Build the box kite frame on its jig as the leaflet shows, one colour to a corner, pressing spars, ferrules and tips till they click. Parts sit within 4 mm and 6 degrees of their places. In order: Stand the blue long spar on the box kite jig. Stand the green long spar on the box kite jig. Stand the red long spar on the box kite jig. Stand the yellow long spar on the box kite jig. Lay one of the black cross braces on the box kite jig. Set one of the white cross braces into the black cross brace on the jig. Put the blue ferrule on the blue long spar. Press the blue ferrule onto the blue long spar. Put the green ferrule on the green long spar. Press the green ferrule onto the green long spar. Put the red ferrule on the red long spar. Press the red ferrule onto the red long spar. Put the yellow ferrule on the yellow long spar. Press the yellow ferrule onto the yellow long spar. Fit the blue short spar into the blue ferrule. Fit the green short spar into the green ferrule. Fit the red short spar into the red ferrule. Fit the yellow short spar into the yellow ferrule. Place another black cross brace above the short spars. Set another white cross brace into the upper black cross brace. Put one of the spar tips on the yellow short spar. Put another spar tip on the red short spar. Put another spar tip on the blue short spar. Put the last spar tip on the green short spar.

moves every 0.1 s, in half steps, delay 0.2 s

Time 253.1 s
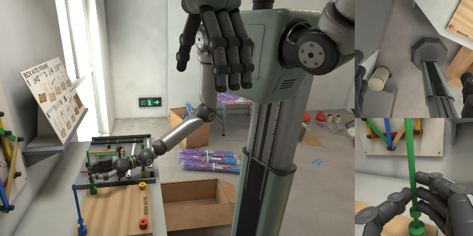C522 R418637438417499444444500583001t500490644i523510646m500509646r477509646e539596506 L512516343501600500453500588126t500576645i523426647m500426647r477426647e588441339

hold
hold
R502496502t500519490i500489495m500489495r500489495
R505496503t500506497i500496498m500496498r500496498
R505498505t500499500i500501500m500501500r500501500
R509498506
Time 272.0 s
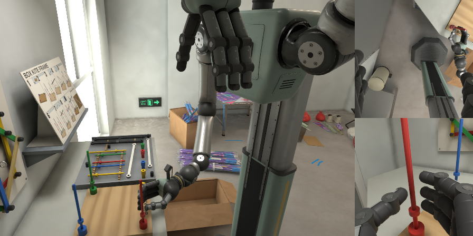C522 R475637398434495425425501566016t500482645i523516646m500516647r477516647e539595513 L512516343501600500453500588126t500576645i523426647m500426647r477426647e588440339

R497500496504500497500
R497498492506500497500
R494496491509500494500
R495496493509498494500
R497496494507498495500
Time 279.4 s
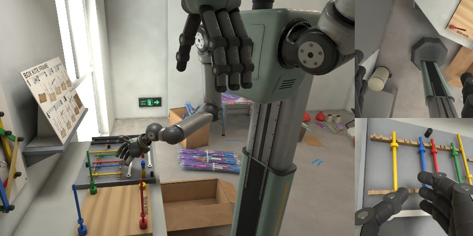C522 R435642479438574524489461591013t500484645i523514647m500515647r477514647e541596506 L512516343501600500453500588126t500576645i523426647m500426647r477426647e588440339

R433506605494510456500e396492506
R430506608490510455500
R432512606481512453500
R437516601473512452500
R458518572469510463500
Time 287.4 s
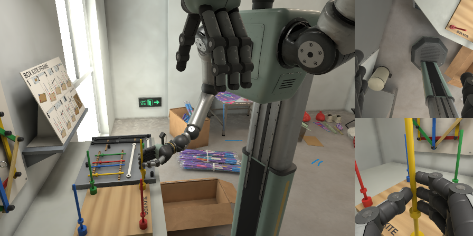C522 R467631447434499425425499566002t500490645i523510647m500509646r477509646e548577549 L512516343501600500453500588126t500576645i523426647m500426647r477426647e588440339

R498508498
R500506500
R504504499
R504502501
R502500502
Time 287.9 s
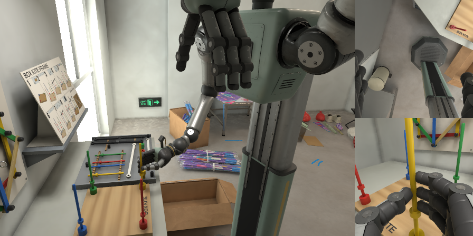C522 R467633446434499425425499566002t500490645i523510647m500509646r477509646e547579547 L512516343501600500453500588126t500576645i523426647m500426647r477426647e588440339

hold
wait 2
R502512502t500522488i500486493m500487494r500487494
R502524502t500525486i500484493m500485494r500486494
R502526500m500485493r500485493
R502522500t500526485
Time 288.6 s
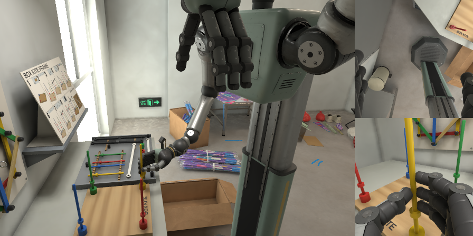C522 R467636446434499425425499566002t500490645i523509646m500509646r477509646e547580546 L512516343501600500453500588126t500576645i523426647m500426647r477426647e588440339

R502518502
R505520503
R505512503
R503504504502498498500
R502500502
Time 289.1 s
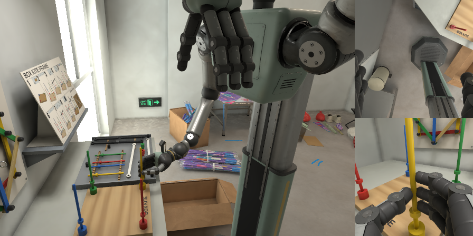C522 R467638446434498425425498566001t500490645i523510647m500509646r477509646e547581543 L512516343501600500453500588126t500576645i523426647m500426647r477426647e587440339

R502494502
hold
hold
hold
hold
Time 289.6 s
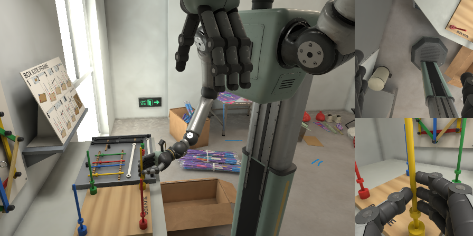C522 R467638446434499425425499566001t500490645i523510647m500509646r477509646e547581545 L511516343501600500453500588126t500576645i523426647m500426647r477426647e588440339

Rt500521489i500489495m500489495r500489495
R505496503t500507497i500496499m500496499r500496499
R507496505t500499500i500501500m500501500r500501500
R510496508
R520496521m500500499r500500499
R530498533502496498500t500499499i500500499m500500499r500500499e501480530
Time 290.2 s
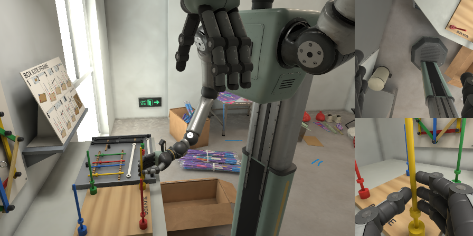C522 R467637447434498425425499566005t500488645i523512647m500511647r477511647e547580545 L511516343501600500453500588126t500576645i523426647m500426647r477426647e588440339

R525498536510476490500t500497500i500503500m500503500r500503500
R514498534522456484500t500493500i500507500m500507500r500507500
R504498534528446487500t500492500i500507500m500507500r500507500
R502498534531442490500t500494500
R500496535532442494500
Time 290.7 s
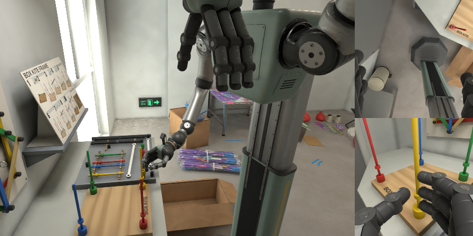C522 R473637455458515411409498542015t500483645i523516647m500516646r477515646e533566562 L512516344501600500453500588126t500576645i523426647m500426647r477426647e588440339

R500494536532444498500
R497494539535444504500
R493496542534444510500
R488494547531444515500
R484496550530444519500
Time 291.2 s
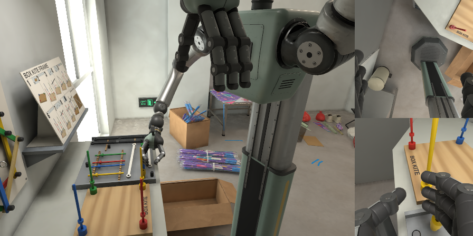C522 R474638466506545411401492489020t500480645i523519647m500518646r477518646e503545569 L512516344501600500453500588126t500576645i523426647m500426647r477426647e588440339

R481496552529444523500
R479494554525444526500
R479494553519442525500
R475496553515440526500
R473498552511440527500
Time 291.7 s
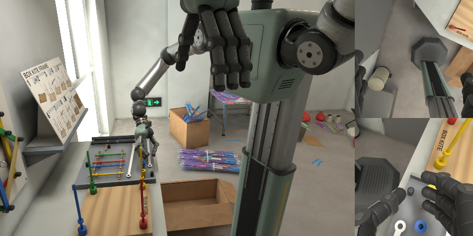C522 R469638481533569436423480439021t500480645i523519647m500518646r477518646e489538565 L511516344501600500453500588126t500576645i523426647m500426647r477426647e588440339

R472498550508438523500
R470498550506436521500
R468498550504436520500e458506461
R470498550501436518500e455492461
R468496548501434518500e453482462
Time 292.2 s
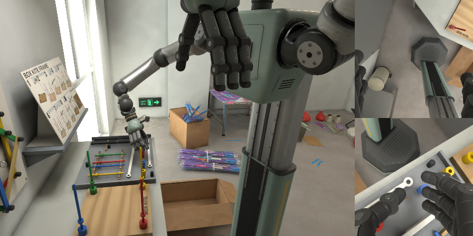C522 R460638498546583467481473406021t500480645i523519647m500518646r477518646e480539557 L511516344501600500453500588126t500576645i523426647m500426647r477426647e588440339

R466498549501434516500e459484463
R464498549499434514500e461480464
R464498549499434514500e462472468
R464498549499436514500e467470473
R466498551498438513500e474472478
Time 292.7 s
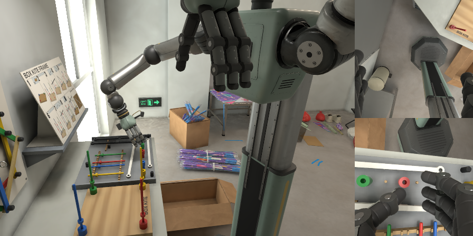C522 R451638512546589492537473411021t500480645i523519647m500518646r477518646e469533549 L511516344501600500453500588126t500576645i523426647m500426647r477426647e588440339

R466496551498436513500e476472482
R468498548498434511500e486478488
R470500546498436511500
R471500544496436511500
R473500541494436509500
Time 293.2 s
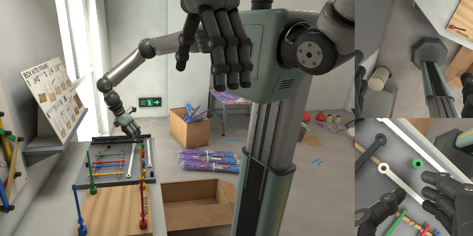C522 R441638526533593514584478450021t500480645i523519647m500518646r477518646e465526546 L511516344501600500453500588126t500576645i523426647m500426647r477426647e588441339

R476502539494436509500
R480504534493436507500
R482506534491436506500
R483506529491436506500
R485506529491436506500
